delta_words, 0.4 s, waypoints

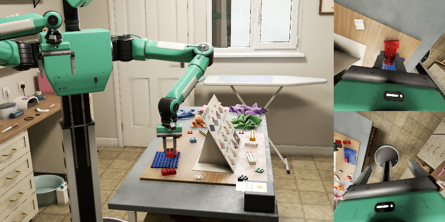R -444 257 1521, 0 100 0, -92 0 -39, 110. L -7 640 1614, 0 100 0, -100 0 1, 31. Base. Camera 1604, -1 27 96, 100 3 0

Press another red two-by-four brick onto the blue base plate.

R right 0 tipaway 0 L left 41 down 40 away 134 cw 4 close 10 B500500500
